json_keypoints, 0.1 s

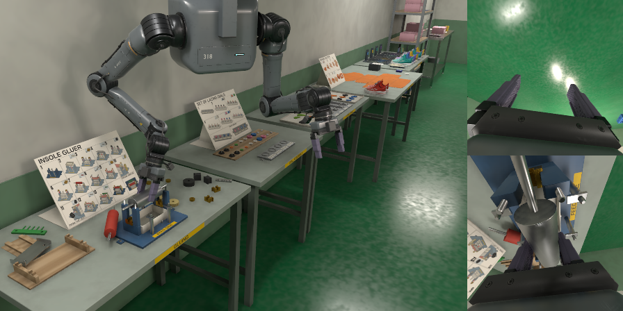R 103 -344 130, 21 -36 -91, 86 51 0, 49. L 417 280 328, 34 8 -94, 2 100 9, 94. Base. Camera 1536 -730 908, -81 44 -38, 46 89 2
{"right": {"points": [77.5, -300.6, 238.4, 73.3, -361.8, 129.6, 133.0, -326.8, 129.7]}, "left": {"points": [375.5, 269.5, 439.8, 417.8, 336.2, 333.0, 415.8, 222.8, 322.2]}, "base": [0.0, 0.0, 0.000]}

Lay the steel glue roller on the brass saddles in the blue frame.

{"right": {"points": [77.4, -300.7, 227.4, 79.0, -358.8, 118.7, 127.4, -330.4, 118.7]}, "left": {"points": [375.7, 269.2, 439.8, 417.9, 335.9, 333.0, 416.0, 222.5, 322.2]}, "base": [0.1, 0.1, 0.000]}
